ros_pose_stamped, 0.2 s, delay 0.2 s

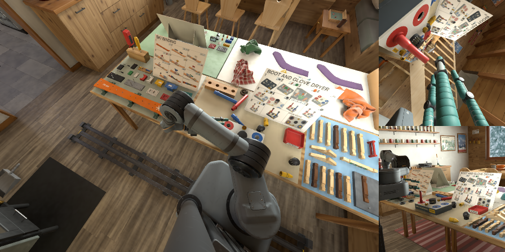R 356 235 192, 62 -77 -13, 78 62 8, 48. Base. Camera -10 205 826, 35 25 -90, 58 -81 0
pose: {position: {x: 0.3560, y: 0.2354, z: 0.1916}, orientation: {x: 0.352, y: 0.663, z: -0.259, w: 0.607}}
gripper: {position: 0.0480}
base: {forward: 0.0000, left: 0.0000, turn_left: 0.000}

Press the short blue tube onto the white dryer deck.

pose: {position: {x: 0.4090, y: 0.2088, z: 0.1780}, orientation: {x: 0.498, y: 0.718, z: -0.156, w: 0.460}}
gripper: {position: 0.0450}
base: {forward: 0.0000, left: -0.0001, turn_left: 0.000}
